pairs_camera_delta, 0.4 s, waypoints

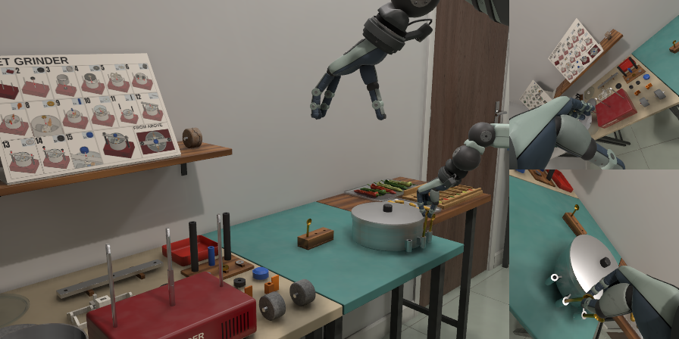R 503 128 1426, 3 97 23, -68 -15 72, 0, tips 13 32 105, 13 48 105, 6 38 54, -8 36 48. L 153 -91 787, 2 97 22, 88 9 -47, 81, tips 13 10 103, 18 -89 104, 3 -89 105, -11 -90 102. Base. Camera 573, -2 -97 -23

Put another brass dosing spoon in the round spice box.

R: position x=-4 y=+4 z=+1 rotation rx=-0.4 ry=+0.6 rz=-2.8 thumb thumb_x=+1 thumb_y=+7 thumb_z=-2 index index_x=+1 index_y=-8 index_z=-3 middle middle_x=+0 middle_y=+0 middle_z=+0 ring ring_x=+0 ring_y=+0 ring_z=+0 | L: position x=+0 y=+0 z=+0 | base forward=+0 left=+0 turn_left=+0.0
